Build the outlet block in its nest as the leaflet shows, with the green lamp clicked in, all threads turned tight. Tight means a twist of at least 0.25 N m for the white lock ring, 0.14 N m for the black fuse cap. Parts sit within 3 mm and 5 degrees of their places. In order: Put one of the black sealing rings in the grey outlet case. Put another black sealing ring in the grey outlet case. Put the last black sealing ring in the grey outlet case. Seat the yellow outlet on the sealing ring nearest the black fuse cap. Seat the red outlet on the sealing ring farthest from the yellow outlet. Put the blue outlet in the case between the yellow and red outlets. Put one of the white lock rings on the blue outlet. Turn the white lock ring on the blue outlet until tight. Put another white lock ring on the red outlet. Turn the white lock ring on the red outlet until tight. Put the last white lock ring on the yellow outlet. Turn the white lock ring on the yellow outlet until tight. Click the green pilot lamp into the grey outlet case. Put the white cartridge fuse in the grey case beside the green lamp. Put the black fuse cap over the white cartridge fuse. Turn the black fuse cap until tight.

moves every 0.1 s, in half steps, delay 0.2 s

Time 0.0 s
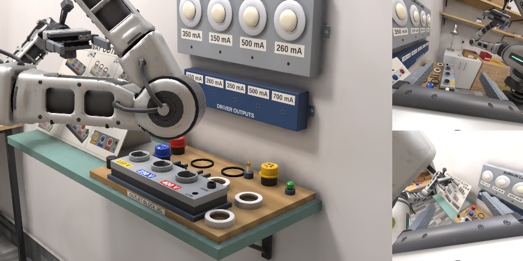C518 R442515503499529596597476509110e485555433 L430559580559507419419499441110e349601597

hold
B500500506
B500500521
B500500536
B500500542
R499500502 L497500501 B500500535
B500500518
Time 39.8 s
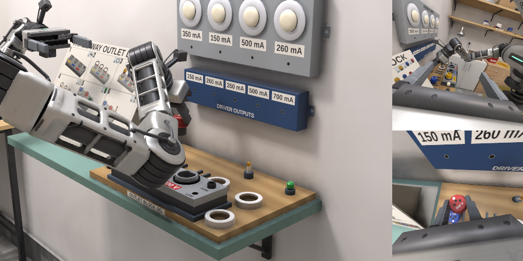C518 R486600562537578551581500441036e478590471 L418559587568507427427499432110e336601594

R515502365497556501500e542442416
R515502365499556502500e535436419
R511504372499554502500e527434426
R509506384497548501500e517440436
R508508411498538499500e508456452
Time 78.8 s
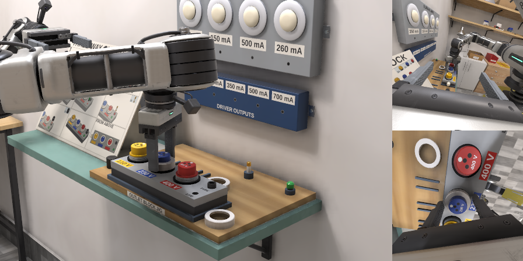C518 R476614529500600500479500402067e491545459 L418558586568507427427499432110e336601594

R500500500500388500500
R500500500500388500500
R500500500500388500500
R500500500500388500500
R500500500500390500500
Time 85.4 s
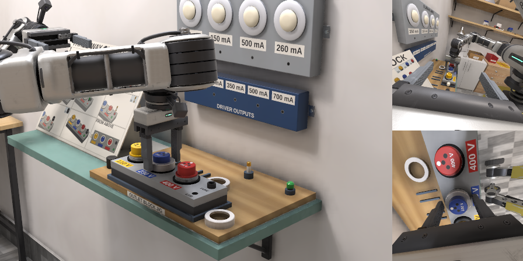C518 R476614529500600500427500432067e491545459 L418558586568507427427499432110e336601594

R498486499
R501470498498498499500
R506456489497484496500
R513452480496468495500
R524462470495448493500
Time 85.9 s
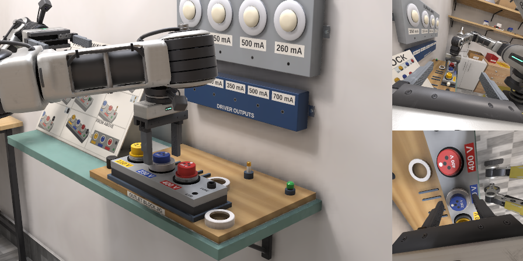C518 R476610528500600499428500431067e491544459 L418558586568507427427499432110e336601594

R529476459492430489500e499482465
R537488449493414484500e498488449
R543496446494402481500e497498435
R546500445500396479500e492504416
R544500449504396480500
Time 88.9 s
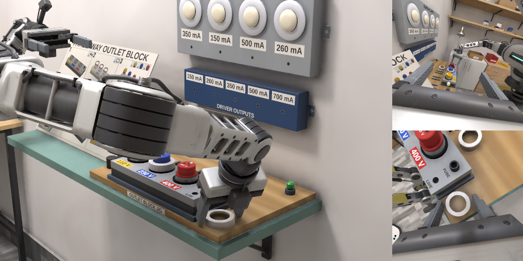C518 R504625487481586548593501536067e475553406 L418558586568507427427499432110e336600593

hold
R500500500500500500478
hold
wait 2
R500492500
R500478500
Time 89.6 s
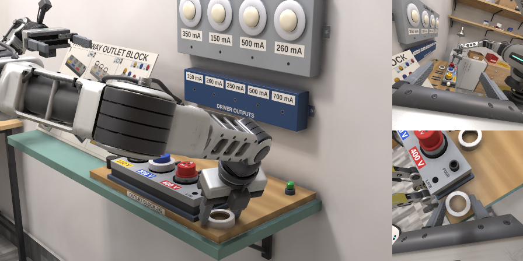C518 R504625487481586548593500536056e475553406 L418558586568507427427499432110e336600593

R499460502
R497442505
R494428511500498500500
R489420519500496500500
R480426532500494500500
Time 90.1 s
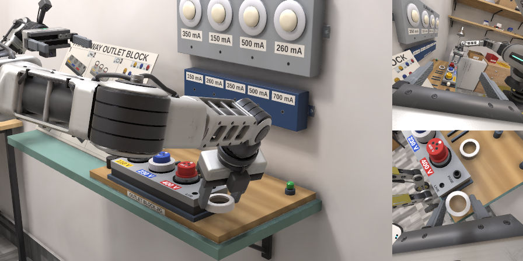C518 R504615488481586548593500536056e474551404 L418558586568507427427499432110e336600593

R472438551500490500500
R462458568500488500500e529482539 Le499500502
R453480581502486501500e534480551
R453500581502486501500e534484555
R459516571500486500500
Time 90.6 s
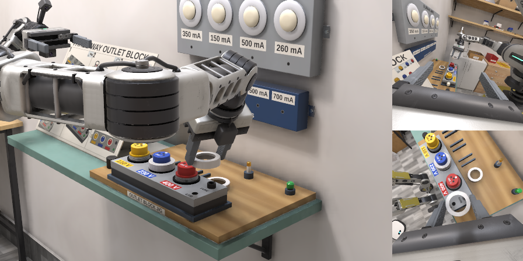C518 R495599503477586546589500545056e479547412 L418559586568507427427499432110e336601594

R472520551500490500500
R487520525
R496516507
hold
hold
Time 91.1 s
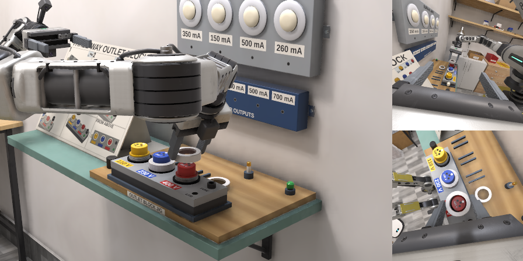C518 R489603515474586544586500551056e484546421 L418558586568507427427499432110e336601594

hold
R501502498
R501508498
R501512498
R500510500
R500510500
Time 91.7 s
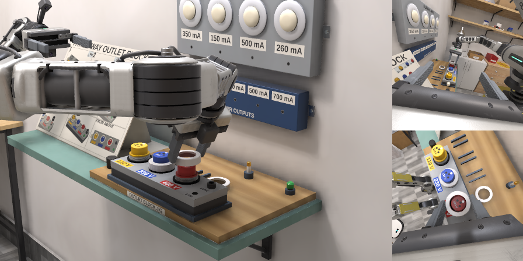C518 R489604514474586544586500551056e484547421 L418558586568507427427499432110e336601594

R500510500
R500510500
R500510500
R500510500
R500510500
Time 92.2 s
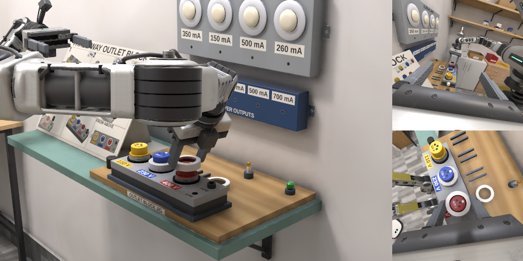C518 R489607514474586544586500551056e485547421 L418558586568507427427499432110e336601594

R500510500
R500510500
R501514498
R500498500
R500488500
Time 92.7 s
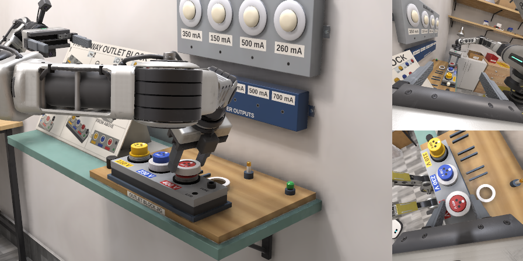C518 R489610514474586544586500551056e485548422 L418558586568507427427499432110e336601594

hold
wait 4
R498498499
R498498499501500498500
R500502500
R500508500
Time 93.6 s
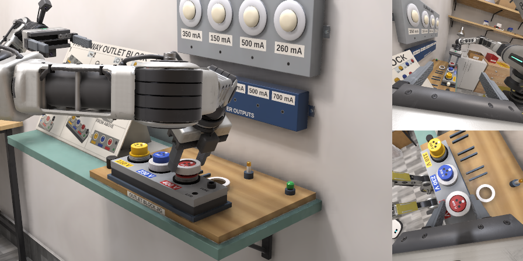C518 R489609514474586544586500551056e485548422 L418558586568507427427499432110e336601594

R500510500
R499510502
R497510501
R498510499
hold
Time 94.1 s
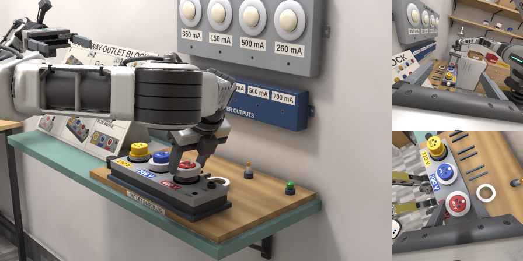C518 R488611514474586544586499551056e485549422 L418558586568507427427499432110e336601594

hold
hold
R501500498500522500500
R503502499500546500500
R503502499500562500500
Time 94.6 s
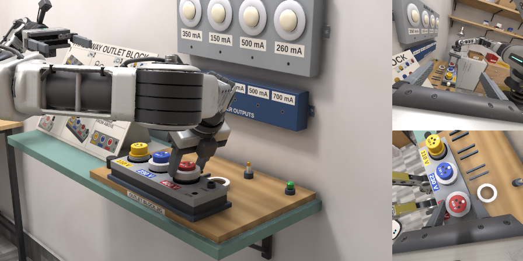C518 R488611514474586544586500551056e485549422 L418558587568507427427499432110e336601594

R503502499500570500500
R504502497500574500500
R504502497500574500500
R504502497498574499500
R502502496498576499500
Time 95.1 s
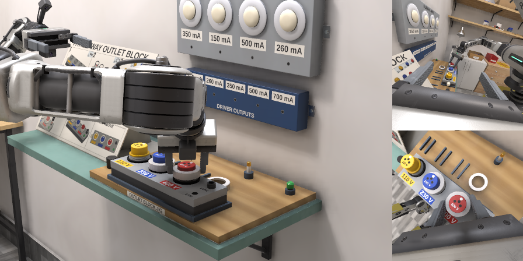C518 R489611515501586552600500497056e482549416 L418558587568507427427499432110e336601594

R502502496500578500500
R502502496500580500500
R502502496500578500500
R499502497500578500500
R499502497500578500500
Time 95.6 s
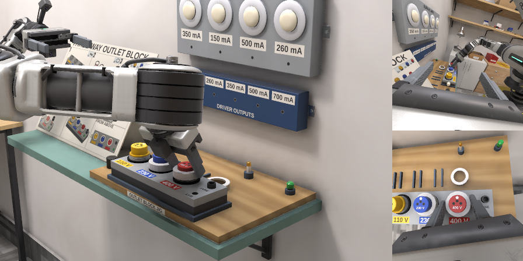C518 R490611514538585536569500427056e487550428 L418558586568507427427499432110e336601594

R497502496500578500500e517504589
R497502496500578500500e512494586 Le498498499
R497502496500578500500
R497502496500570500500
R496502498502560501500e500508550
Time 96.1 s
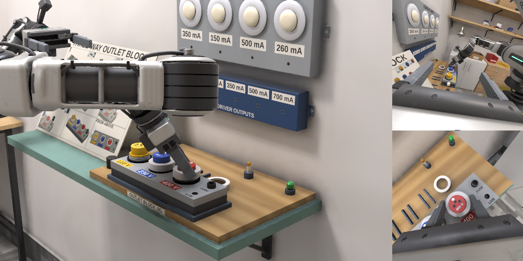C518 R491612513552585502503500400056e491550450 L418558586568507427427499432110e336601594

R496502498502538501500
hold
hold
R500500500500500500500
hold
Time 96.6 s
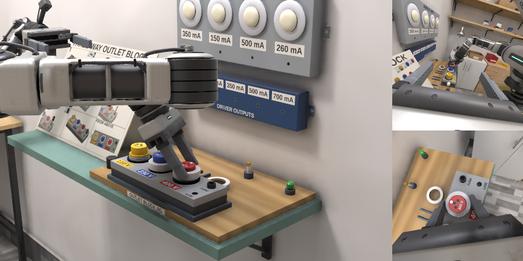C518 R491612513550585483468500405056e491551456 L418558587568507427427499432110e336601594

hold
hold
R500500500500500500512
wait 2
R499500502501482503500
R498500504502452508500
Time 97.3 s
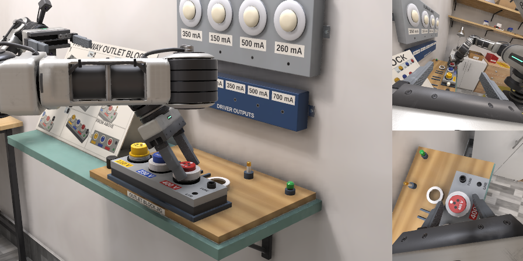C518 R491612513550585483468500405068e491552457 L418558586568507427427499432110e336601594

R498500504501426514500
R498500504499408515500
R498500504496400516500e487488408
R498500504494396515500
R498500504491396513500
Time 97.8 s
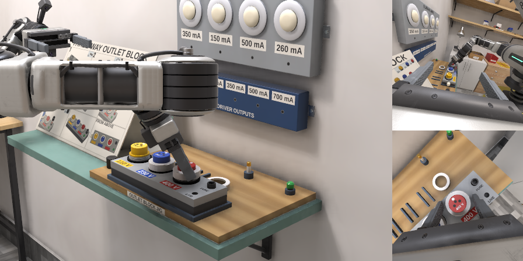C518 R490612513539591514535500406068e490549438 L418558586568507427427499432110e336601594

R497500501489400512500
R497500501488400509500e491490475
R496500498485400506500
R496500498485400503500
R497500496484398500500
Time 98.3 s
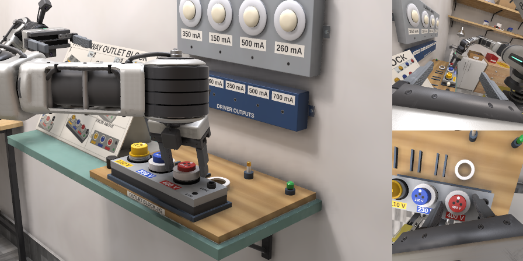C518 R489612514508596527596500474068e487548427 L418558586568507427427499432110e336601594

R499502497483396498500
R501502498483394493500e511492538
R500502500487394491500
R500500500488396489500
R500502500489396487500
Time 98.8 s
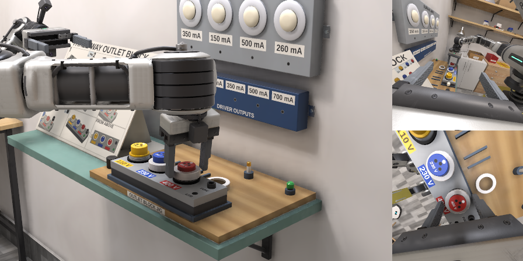C518 R489612513492599511576499565068e490547436 L418558586568507427427499432110e336601594

R500502500493396484500e504490523
R500502500496396486500
R500500500499398490500
R500502500500398496500
R500502500500396500500
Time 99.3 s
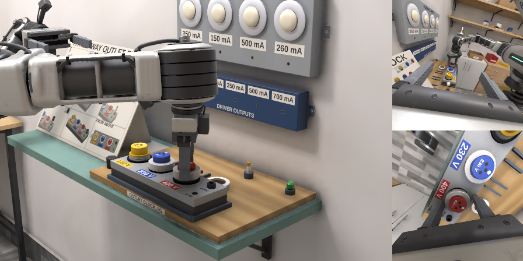C518 R489612513500600500490500599068e490546442 L418558586568507427427499432110e336601594

R500500500500396500500e500496504
R500500500498396499500
R500500500500402500500
R500502500500414500500
R501502498500438500500
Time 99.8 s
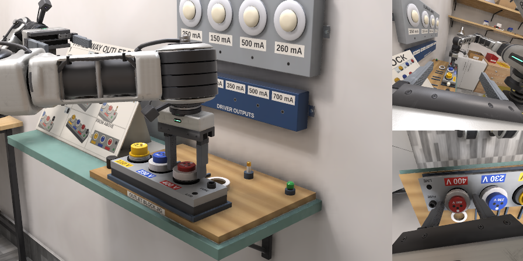C518 R489613513501600500417500556068e491546442 L418558586568507427427499432110e336601594

R500500500500470500500
R500500500500492500500
hold
hold
R500500500500500500477
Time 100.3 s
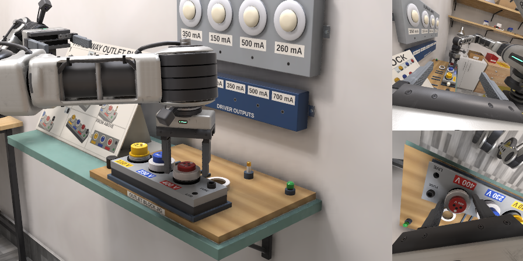C518 R489613513500600500402500522068e491547442 L418558586568507427427499432110e336601594

hold
hold
hold
R500500500500516500500
R500500500500546500500
R500500500500574500500e500494504
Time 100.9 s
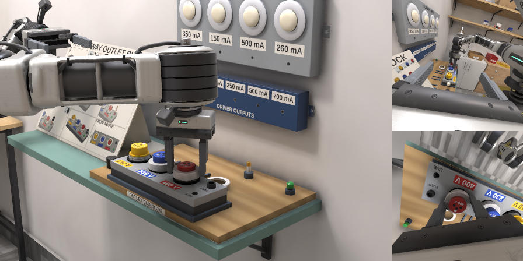C518 R489613513500600500402500522056e491547442 L418558586568507427427499432110e336601594

R500500500500596500500
R500500500500606500500
R500500500500610500500
R500500500500612500500
R500500500500612500500e500496500
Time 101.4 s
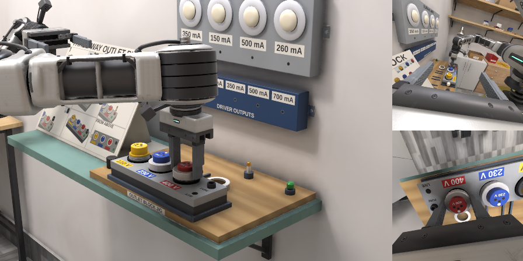C518 R489613513500600500449500586056e491546442 L418558586568507427427499432110e336601594

R500500500500610500500
R500500500500610500500
R500500500500612500500
R500500500501612498500e499492497
R500500500501612498500
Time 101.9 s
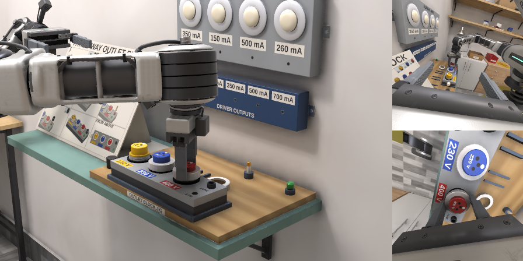C518 R489613513500600500538500592056e491546442 L418558586568507427427499432110e336601594

R500500500500610500500
R500500500501610498500
R500500500501612498500
R500500500501612498500e499492497
R500500500501610498500
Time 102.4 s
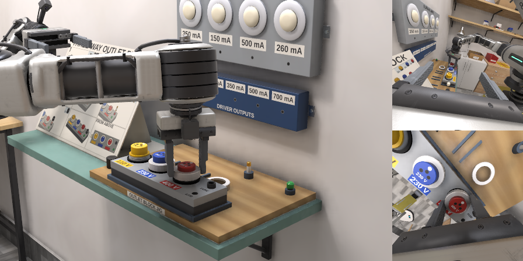C518 R489613513500600500599500514056e491546442 L418558586568507427427499432110e336601594

R500500500501610498500
R500500500500612500500
R500500500500612500500
R500500500500610500500
R500500500500610500500e500494500
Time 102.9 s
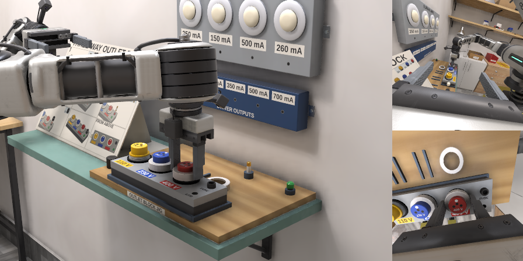C518 R489613513500600500562500422056e490545442 L418558586568507427427499432110e336601594

R500500500500612500500
R500500500500612500500
R500500500500612500500
R500500500500604500500e500496500
R500500500500592500500
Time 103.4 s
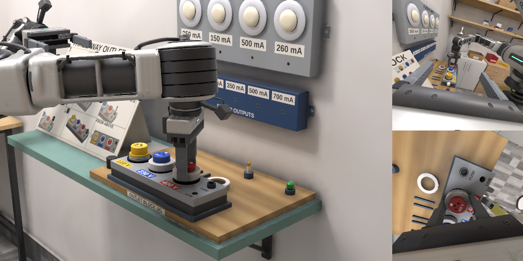C518 R489613513500600500464500407056e490545442 L418558586568507427427499432110e336601594

R500500500500568500500
R500500500500534500500
hold
hold
R500500500500498500511
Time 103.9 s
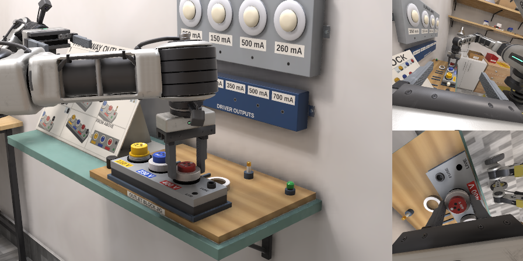C518 R489613513500600500412500452056e491545442 L418558586568507427427499432110e336601594

hold
R500500500500500500500
hold
R500500500500496500500
R500500500500470500500
R500500500500440500500
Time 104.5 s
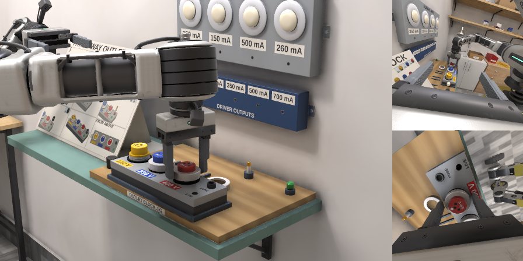C518 R489613513500600500412500452067e491545442 L418558586568507427427499432110e336601594

R500500500500414500500e499496497
R500500500500398500500
R500498500500390500500
R500500500500388500500
R500502500500388500500e500496500
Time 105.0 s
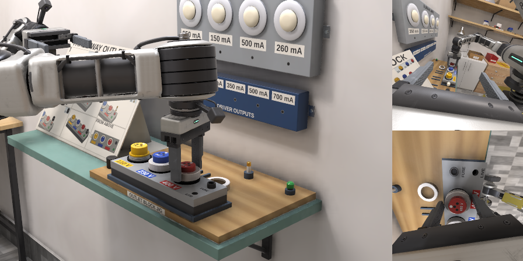C518 R489613513500600500455500411067e490545442 L418558587568507427427499432110e336601594

R500500500500388500500
R500498500500388500500
R500500500500390500500
R500500500500390500500
R500500500500388500500
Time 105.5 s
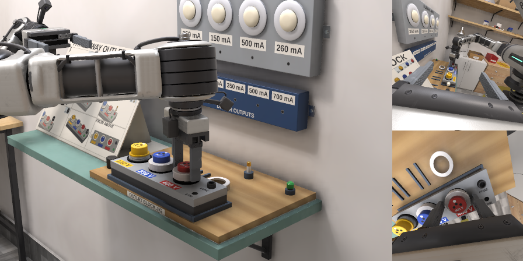C518 R489613513500600500563500422067e491545442 L418558586568507427427499432110e336601594

R500500500500388500500e500496500
R500500500500390500500
R500500500500390500500
R500502500500388500500
R500500500500388500500e500500500
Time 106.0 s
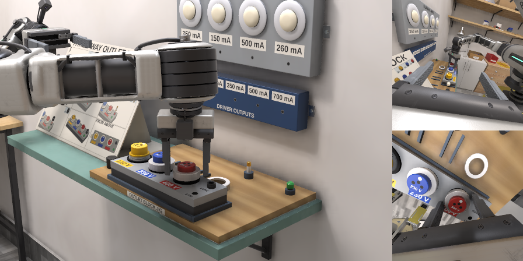C518 R489613513500600500600500504067e491545442 L418558586568507427427499432110e336601594

R500500500500388500500
R500500500500388500500
R500500500500390500500
R500500500500390500500e500496504
R500500500500388500500
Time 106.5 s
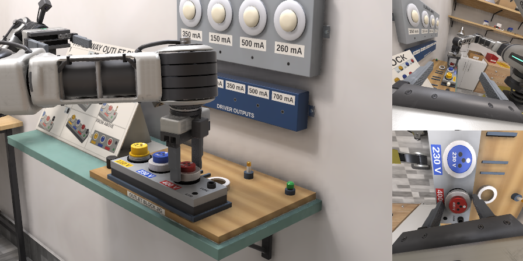C518 R489613513500600500546500589067e491546442 L418558586568507427427499432110e336601594

R500500500500388500500
R500500500500388500500
R500500500500388500500
R500500500498390499500e500496500
R500500500498402499500
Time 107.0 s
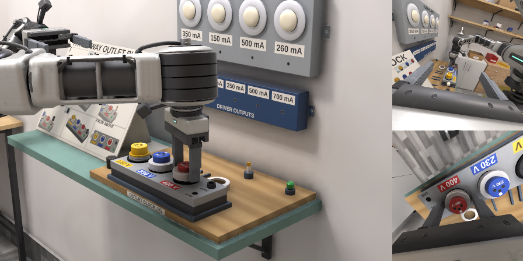C518 R489613513500600501438500579067e491547442 L418558586568507427427499432110e336601594

R500500500500418500500
R500500500500450500500
hold
hold
R500500500500500500500
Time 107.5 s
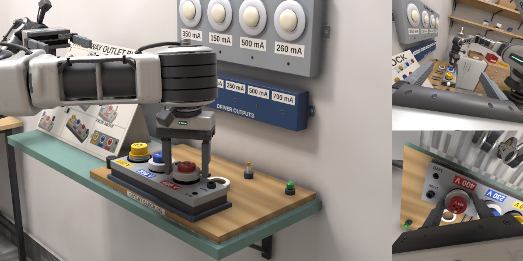C518 R489613513500600500402500520067e491547442 L418558586568507427427499432110e336601594

hold
R500500500500500500478
hold
hold
hold
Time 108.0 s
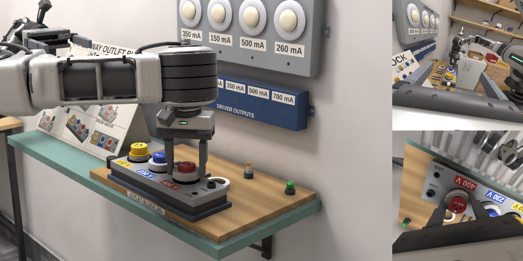C518 R489613513500600500402500520055e491547442 L418558586568507427427499432110e336601594

R500500500500504500500
R500500500500530500500
R500500500500562500500
R500500500500586500500e500496500
R500500500500602500500
R500500500500610500500
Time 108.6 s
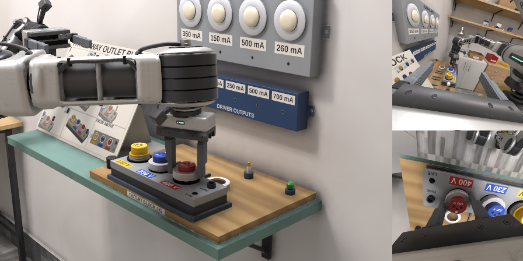C518 R489613513500600500413500549055e491547442 L418558586568507427427499432110e336601594

R500500500501610498500e500498500
R500500500501610498500
R500500500500612500500
R500500500502612501500e499496497
R500500500501610498500
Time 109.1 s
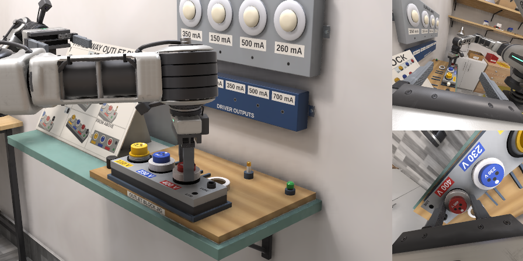C518 R489613513500600500496500600055e491546442 L418558586568507427427499432110e336600594

R500500500501610498500
R500500500501612498500
R500500500501612498500e499494497
R500500500501612498500
R500500500501610498500
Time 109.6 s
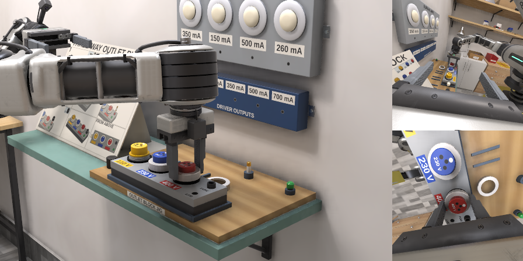C518 R489613513500600500584500554055e491546442 L418558586568507427427499432110e336601594

R500500500501610498500
R500500500501612498500
R500500500501612498500e500496500
R500500500501610498500
R500500500501610498500
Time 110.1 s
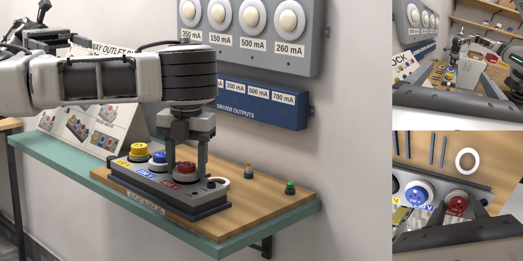C518 R489614513500600500584500446055e491546442 L418558586568507427427499432110e336601594

R500500500500612500500
R500500500500612500500e500494504
R500500500500610500500
R500500500500610500500
R500500500500612500500
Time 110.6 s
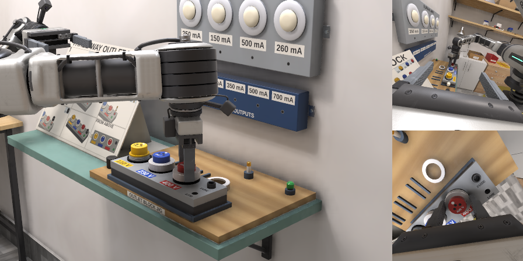C518 R489614513500600501497501400055e491545442 L418558586568507427427499432110e336600594

R500500500500610500500
R500500500500598500500e499492502
R500500500500582500500
R500498500500550500500
R500498500500520500500
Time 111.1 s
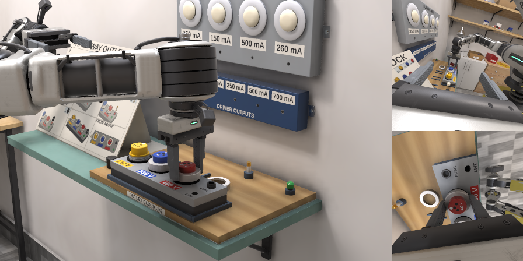C518 R489614513500600500422500438055e490545442 L418559586568507427427499432110e336601594

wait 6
R500496500
hold
hold
R500496500500500500512
hold
hold
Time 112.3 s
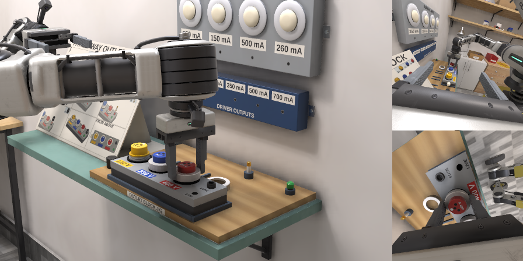C518 R489614513500600500413500451055e490545442 L418558587568507427427499432110e336601594

hold
R500502500500484500500
R500502500500454500500
R498502499500426500500
R498500499498404499500
